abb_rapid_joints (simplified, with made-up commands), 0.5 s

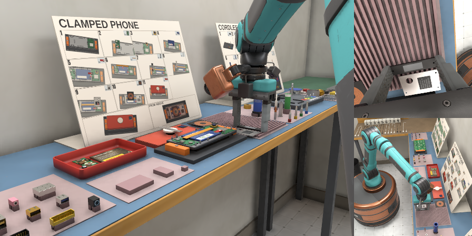R joints 64 23 84 0 72 -142, 417 -736 20, 0 0 -100, -98 20 0, 69. Camera 179 99 248, 47 -85 -24, -88 -48 -1
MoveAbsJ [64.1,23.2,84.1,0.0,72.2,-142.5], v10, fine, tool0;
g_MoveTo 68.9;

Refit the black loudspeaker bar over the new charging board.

MoveAbsJ [63.1,21.1,83.8,0.0,74.6,-141.4], v20, fine, tool0;
g_MoveTo 63.0;
